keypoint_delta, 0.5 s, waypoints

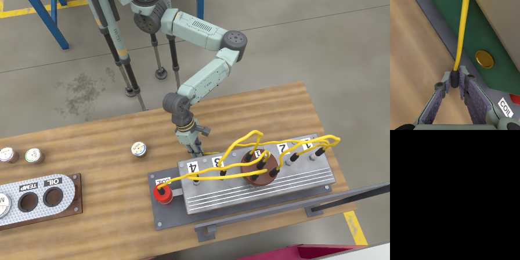R 6 993 316, 30 87 -40, -37 -28 -88, 17. Base. Camera 1022, -1 92 38, 100 1 0

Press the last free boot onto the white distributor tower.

R497455518508486477518496507
